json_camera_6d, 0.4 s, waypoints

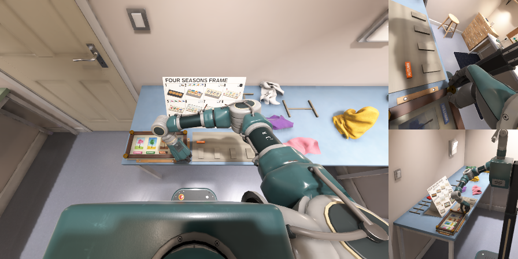R -52 132 677, -1 46 89, 70 63 -32, 16, tips 15 32 123, 24 61 124, 6 63 125, -10 43 55, -22 42 51. Base. Head 0 62. Camera 1495, 0 -47 -88
{"arm": {"position": [-0.052, 0.132, 0.677], "rotation": [0.711, -0.619, 0.334, 0.703, 0.634, -0.321], "gripper": 0.016, "thumb": [0.015, 0.032, 0.123], "index": [0.024, 0.061, 0.124], "middle": [0.006, 0.063, 0.125], "ring": [-0.010, 0.043, 0.055], "little": [-0.022, 0.042, 0.051]}, "base": [0.000, 0.000, 0.000], "head": [0.001, 1.081]}

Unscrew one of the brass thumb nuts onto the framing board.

{"arm": {"position": [-0.052, 0.132, 0.677], "rotation": [0.640, -0.677, 0.363, 0.768, 0.569, -0.293], "gripper": 0.001, "thumb": [0.016, 0.042, 0.120], "index": [0.023, 0.057, 0.124], "middle": [0.006, 0.056, 0.122], "ring": [-0.010, 0.043, 0.056], "little": [-0.021, 0.041, 0.051]}, "base": [0.000, 0.000, 0.000], "head": [0.000, 1.081]}
